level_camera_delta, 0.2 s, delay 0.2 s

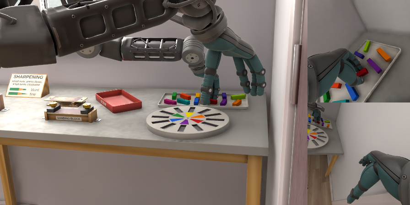R 137 212 727, 0 100 -1, 85 0 53, 96, tips 15 -12 123, 21 106 124, 4 106 125, -13 107 122. L 189 409 1338, -1 100 0, -54 0 -84, 22, tips 15 -28 124, 24 -65 126, 6 -66 125, -10 -40 66. Base. Camera 428, -1 30 96, 100 4 0

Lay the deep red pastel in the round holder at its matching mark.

R500500500 L499498500500501500491t500495500i500505500m500505500 B500500500
